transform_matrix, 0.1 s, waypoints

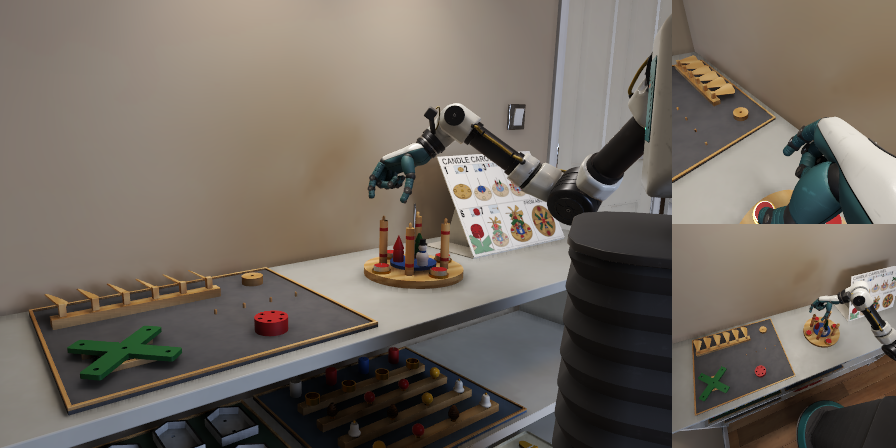R 561 -317 1021, 7 47 -88, 100 -5 5, 42, tips 15 8 125, 15 86 125, 6 43 74, -10 40 66, -22 39 60. Base. Camera 127 842 1205, 43 -88 -20, -90 -44 0
matrix: 0.023 0.997 0.069 0.561 0.883 -0.053 0.467 -0.317 0.470 0.050 -0.882 1.021; gripper: 0.042; thumb: 0.015 0.008 0.125; index: 0.015 0.086 0.125; middle: 0.006 0.043 0.074; ring: -0.010 0.040 0.066; little: -0.022 0.039 0.060
base: 0.000 0.000 0.000

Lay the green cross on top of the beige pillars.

matrix: 0.032 0.997 0.074 0.561 0.879 -0.064 0.472 -0.318 0.476 0.050 -0.878 1.021; gripper: 0.041; index: 0.015 0.087 0.125; ring: -0.010 0.040 0.067; little: -0.021 0.039 0.059
base: 0.046 0.031 0.221
